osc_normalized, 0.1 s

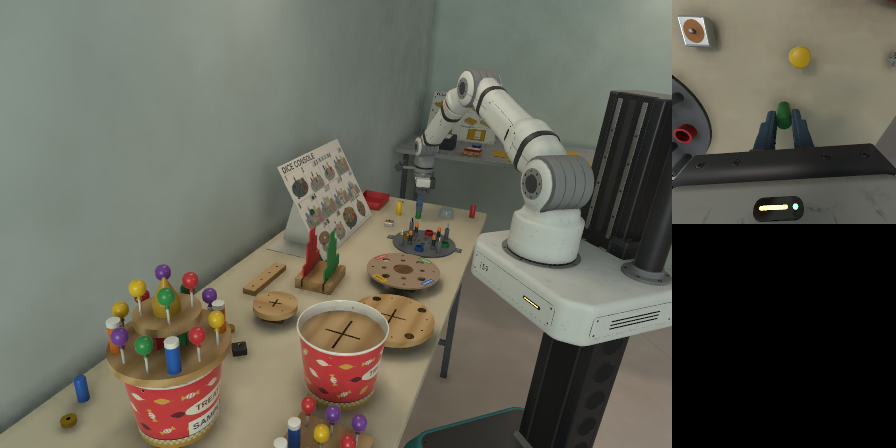R -18 -663 42, 0 0 -100, -43 -90 0, 19. Base. Camera 830 741 642, -33 -86 -39, -94 34 4

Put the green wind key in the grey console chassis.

[0.000, 0.006, 0.038, 0.000, 0.000, 0.000, 1.00, 0.000, 0.000, 0.000]
